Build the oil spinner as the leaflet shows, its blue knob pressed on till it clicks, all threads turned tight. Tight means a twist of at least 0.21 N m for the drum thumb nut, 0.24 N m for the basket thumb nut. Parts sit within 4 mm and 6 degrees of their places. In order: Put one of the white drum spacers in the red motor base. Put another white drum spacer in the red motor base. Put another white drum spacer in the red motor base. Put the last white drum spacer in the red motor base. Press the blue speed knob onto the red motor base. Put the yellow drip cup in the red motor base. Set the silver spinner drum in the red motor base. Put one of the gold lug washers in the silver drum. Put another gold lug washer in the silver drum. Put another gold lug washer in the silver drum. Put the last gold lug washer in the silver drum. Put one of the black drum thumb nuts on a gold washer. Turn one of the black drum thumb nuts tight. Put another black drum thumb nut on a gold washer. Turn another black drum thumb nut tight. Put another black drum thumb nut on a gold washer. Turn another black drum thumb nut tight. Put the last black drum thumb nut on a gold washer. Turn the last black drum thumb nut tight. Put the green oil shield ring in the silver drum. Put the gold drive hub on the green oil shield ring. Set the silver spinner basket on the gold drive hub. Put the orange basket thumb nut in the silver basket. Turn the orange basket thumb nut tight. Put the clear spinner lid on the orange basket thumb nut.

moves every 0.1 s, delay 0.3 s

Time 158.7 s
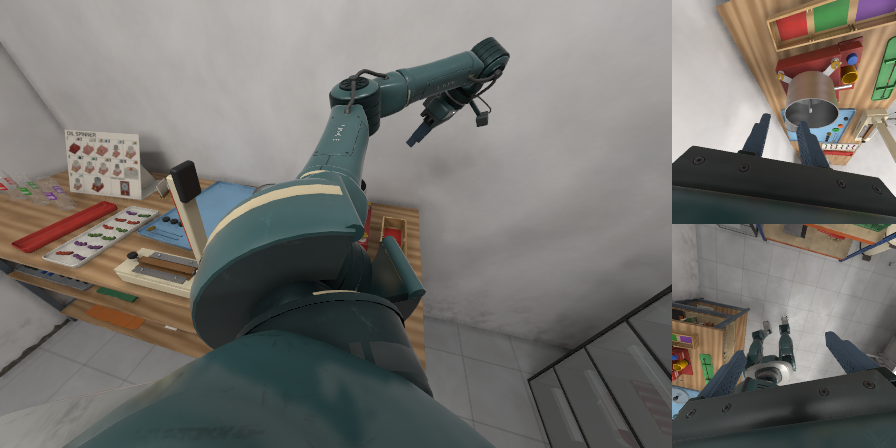C539 R591515199500600500518500402110e549483140 L555549407462585536432501427038e509517358 E579539

L510477489500504500500e508483488
L505489495e505491494
L501497499
hold
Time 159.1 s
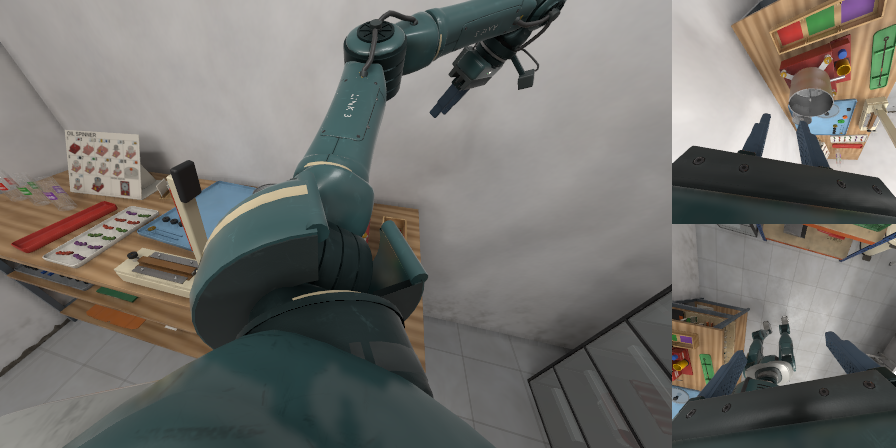C539 R591515199500600500518500402110e549483140 L561532399465585540426501433038e512506353 E579539

hold
hold
hold
hold
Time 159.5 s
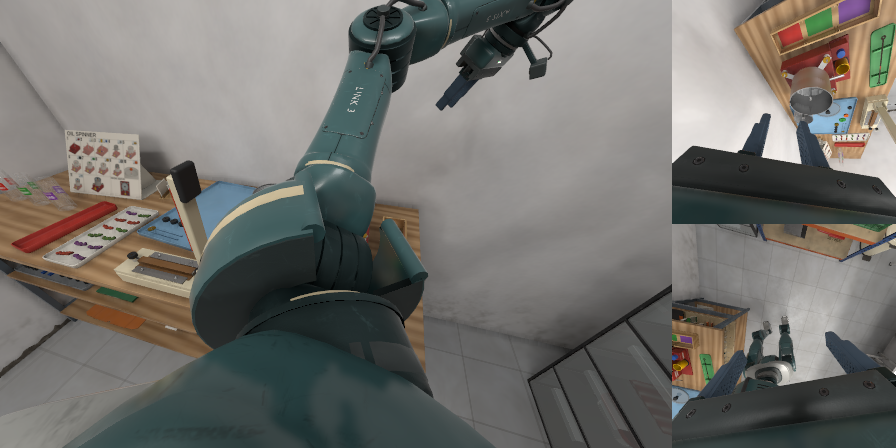C539 R591515199500600500518500402110e549483140 L562529398465585540425501434038e514504351 E579539

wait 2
B498501502
B493505508
B487509516
B480514525
B473518533
B467522540
